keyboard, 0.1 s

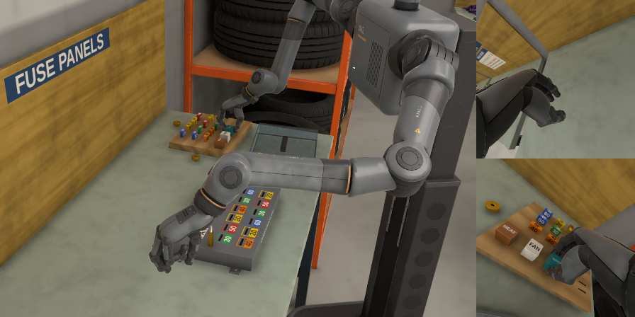R 15 822 1808, 0 100 0, -95 0 31, 23, tips 16 28 123, 25 68 124, 6 68 124, -13 40 63. L -86 705 890, 1 100 -1, 94 -1 34, 30, tips 17 -24 124, 26 -70 125, 6 -70 124, -13 -40 67. Base. Camera 872, 2 46 89, 100 -5 0

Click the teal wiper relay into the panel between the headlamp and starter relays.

R> r8 x14 ring 0 0 -1
